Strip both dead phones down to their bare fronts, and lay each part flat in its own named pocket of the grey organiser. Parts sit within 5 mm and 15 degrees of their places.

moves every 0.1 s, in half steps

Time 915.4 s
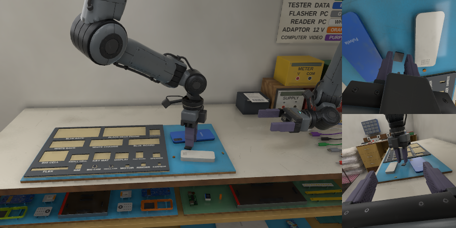C524 R580598457400500490490500600094e642514461 L518619452500600500467500406027e462523399

hold
L500510500500504500500
L498520499500508500500
L498520499
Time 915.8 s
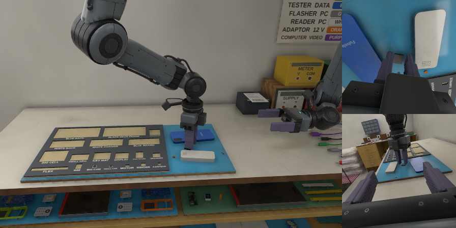C524 R580598457400500490490500600094e642514461 L518622452500600500464500407027e462523400

L498516499
L498510499
L500506500
hold
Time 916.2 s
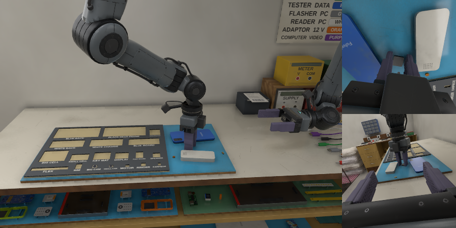C524 R580598457400500490490500600094e642514461 L517624452500600500464500407027e462523401

hold
L500500500500500500490
hold
hold
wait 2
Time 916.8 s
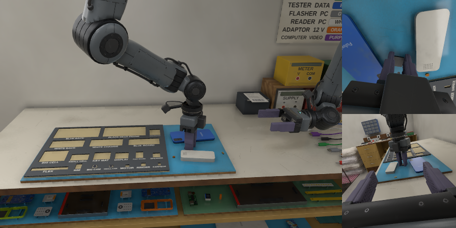C524 R580598457400500490490500600094e642514461 L517624452500600500464500407020e462523401

hold
L498500499500500500496
hold
L500500500
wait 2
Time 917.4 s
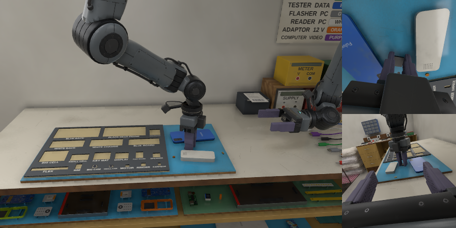C524 R580598457400500490490500600094e642514461 L517624452500600500464500407020e462523401

L500494500
L500488500
L500480500
L498476499500502500500
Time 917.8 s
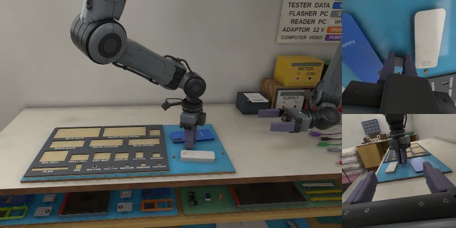C524 R580598457400500490490500600094e642514461 L517620451500600500464500407020e461523400

L494482498500506500500
L488490493500512500500
L481496490500522500500
L472500484500532500500
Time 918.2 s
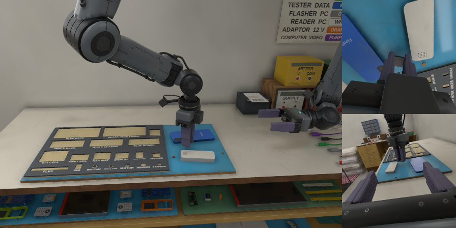C524 R580598457400500490490500600094e642514461 L514618450500600500452500412020e458522399

L468500482500536500500
L468500482500536500500
L468502482500536500500
L468502482500536500500
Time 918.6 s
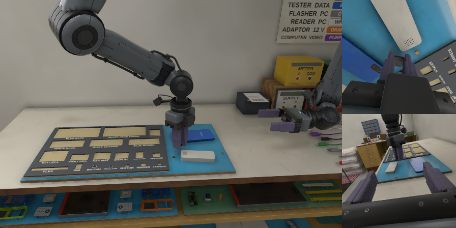C524 R580598457400500490490500600094e642514461 L507619446500600500430500429020e450518400

L467500481500536500500
L467500481500536500500
L468502482500536500500
L468502482500536500500
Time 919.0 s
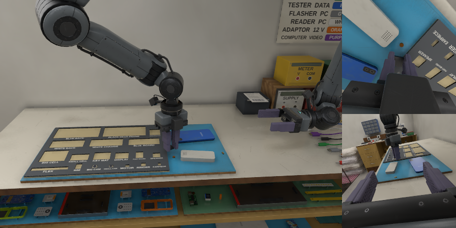C524 R580598457400500490490500600094e642514461 L500619442500600500413500451020e442514402

L468500482500536500500
L467500481500536500500
L468502482500536500500
L470502483500534500500
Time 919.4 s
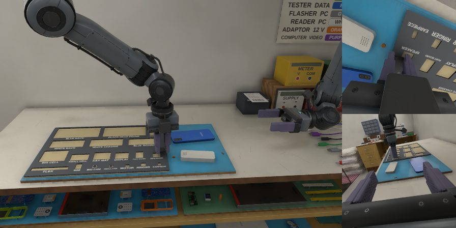C524 R580598457400500490490500600094e642514461 L493619438500600500403500477020e436509403

L476504485500528500500
L481508490500522500500
L490510493498512499500
L496510498500504500500
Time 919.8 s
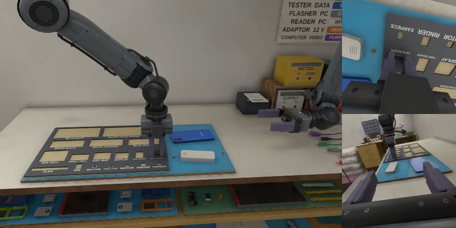C524 R580598457400500490490500600094e642514461 L489621436500600499400500490020e433507403

hold
L500502500
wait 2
L498500499
L497502501498500499500
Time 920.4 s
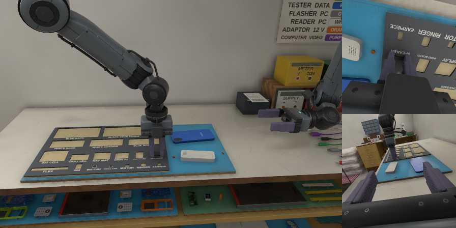C524 R580598457400500490490500600094e642514461 L489621436500600500400500490020e433507403

L497504501
L499504502500500500510
L500502500500500500506
hold
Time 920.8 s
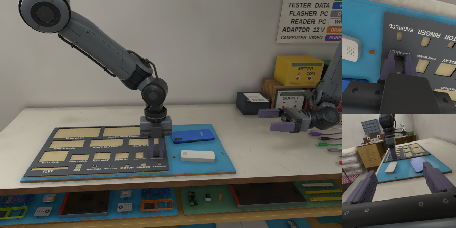C524 R580598457400500490490500600094e642514461 L489622436500600499400500490020e433507404

L500500500
hold
hold
hold
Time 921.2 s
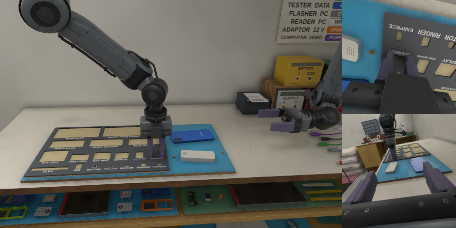C524 R580598457400500490490500600094e642514461 L489622436500600499400500490026e433507404

hold
L500490500500498500500
L502480501500496500500
L504482502500488500500
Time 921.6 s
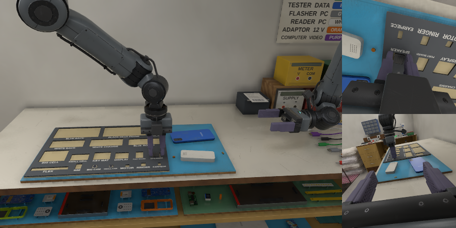C524 R580598457400500490490500600094e642514461 L489619436500600499401500488026e433506403

L509492499500478500489
L513498499500468500500
L515500500500464500500
L514500502500462500500
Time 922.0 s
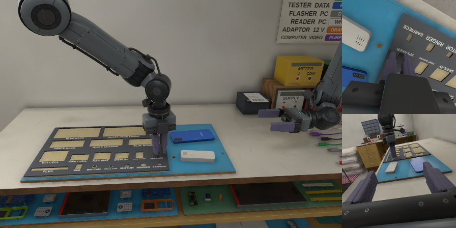C524 R580598457400500490490500600094e642514461 L492619436500600499407500464015e434508400

L514500502500462500500
L515500500500462500500
L515500500500462500500
L514500502500462500500
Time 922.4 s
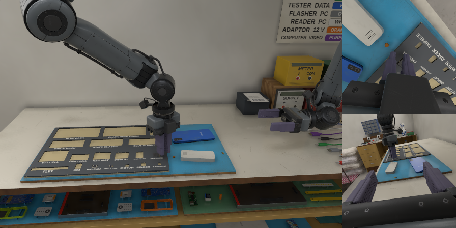C524 R580598457400500490490500600094e642514461 L495619436500600500421500438015e437511396

L514500502500464500500
L514500502500464500500
L515500500500462500500
L514500502500462500500
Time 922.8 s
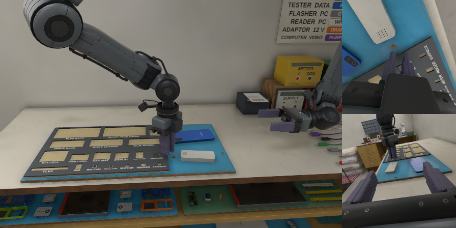C524 R580598457400500490490500600094e642514461 L498619436501600500442500419015e441513393

L514500502499462502500
L514500502499462502500
L515500500500462500500
L513500499500464500500
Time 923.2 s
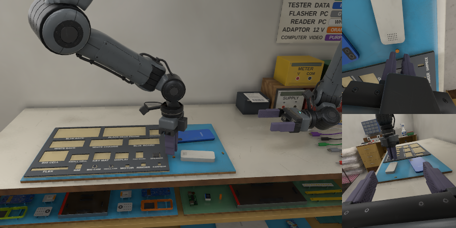C524 R580598457400500490490500600094e642514461 L502619436500600499468499405015e445516389

L513500501500468500500
L510502502500476500500
L506500501500484500500
hold
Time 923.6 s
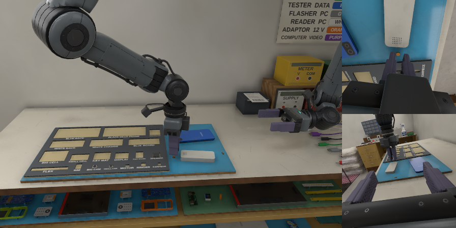C524 R580598457400500490490500600094e642514461 L503619436500600499484499401015e448517386

L500500500502498501500
hold
L500500500
L499502502
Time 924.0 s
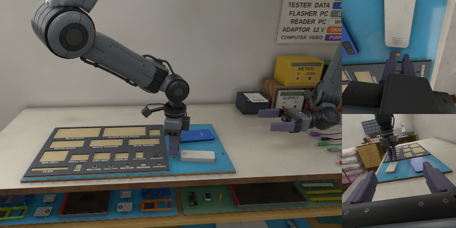C524 R580598457400500490490500600094e642514461 L503619437500600500484500401015e448517386

L499510502
L499520502
L499520502
L499516502
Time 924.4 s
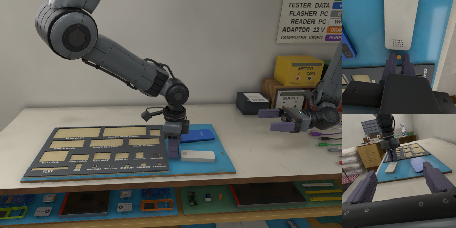C524 R580598457400500490490500600094e642514461 L503622437500600500484500401015e449518387

L500512500
hold
L501502498
L500502500500500500497
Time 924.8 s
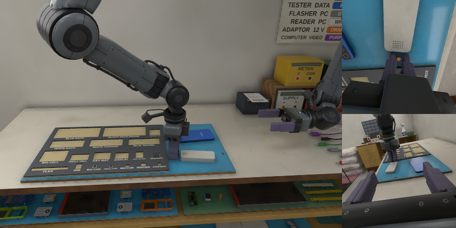C524 R580598457400500490490500600094e642514461 L503624437500600500484500401015e449518388

hold
hold
hold
hold
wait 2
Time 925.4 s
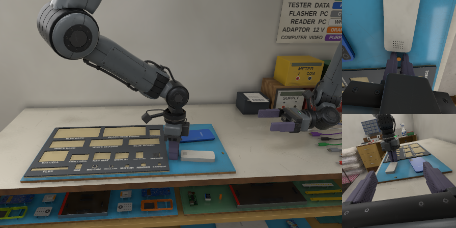C524 R580598457400500490490500600094e642514461 L503624437500600500484500401012e450518388

L500500500500500500497
hold
L500500500500500500497
hold
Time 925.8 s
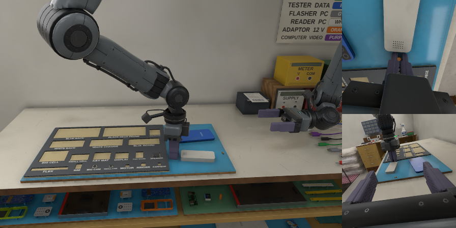C524 R580598457400500490490500600094e642514461 L503624437500600500484500401008e450518388

hold
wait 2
L500492500
L498486499
L498480499
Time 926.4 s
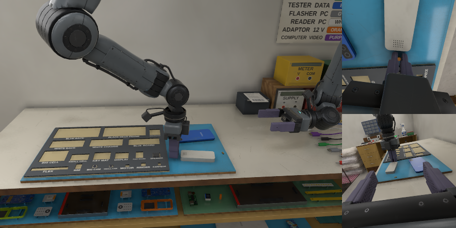C524 R580598457400500490490500600094e642514461 L503622437500600500484500401008e449518388

L494476498
L476482490
L452492480
L425500468
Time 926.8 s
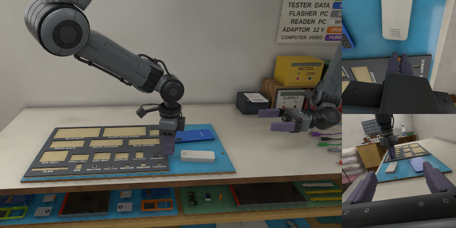C524 R580598457400500490490500600094e642514461 L498619435500600500484500401008e445515384

L406502460
L398502459
L400502460
L415504464
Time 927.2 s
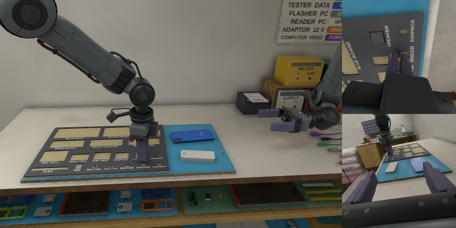C524 R580598457400500490490500600094e642514461 L479619427500600500484500401008e433505377

L434508472
L463512484
L485512494
hold
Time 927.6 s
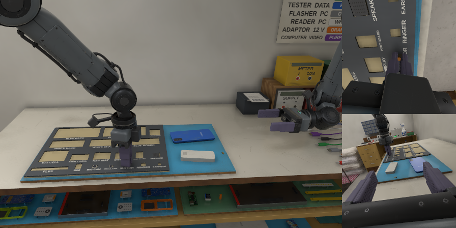C524 R580598457400500490490500600094e642514461 L467621422500600500484500401008e430501374

L500502500
hold
hold
L502500501
L503500499
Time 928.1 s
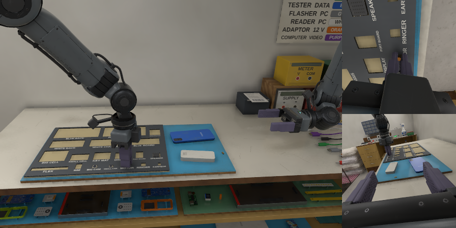C524 R580598457400500490490500600094e642514461 L467621422500600500484500401008e430501374

L503502499
L500502500500500500506
L500502500
hold
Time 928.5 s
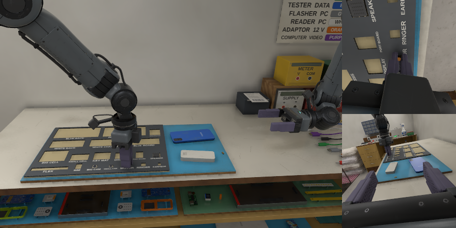C524 R580598457400500490490500600094e642514461 L467622422500600500484500401010e430501375

hold
hold
hold
L504490502
L512480503500498500500
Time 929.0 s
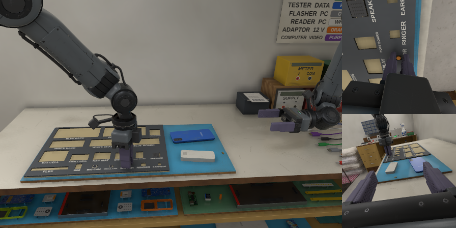C524 R580598457400500490490500600094e642514461 L468621422500600500484500401014e430501374

L535482510500494500500
L558490518500490500504
L585496525500488500500
L597500528500486500500
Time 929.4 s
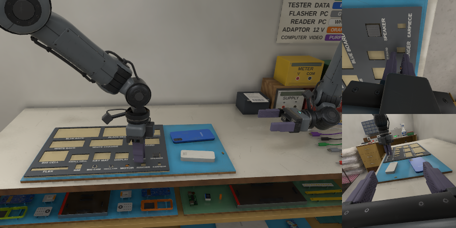C524 R580598457400500490490500600094e642514461 L480618425500600500491500400014e434506376

L604502531500484500500
L602500530500482500500
L603500529498484499500
L605500529498484499500
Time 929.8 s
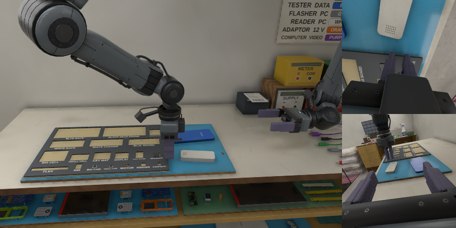C524 R580598457400500490490500600094e642514461 L502619432500600500503500400018e448516380

L603500533500484500500
L602500530500484500500
L602500530500484500500
L602500530500484500500
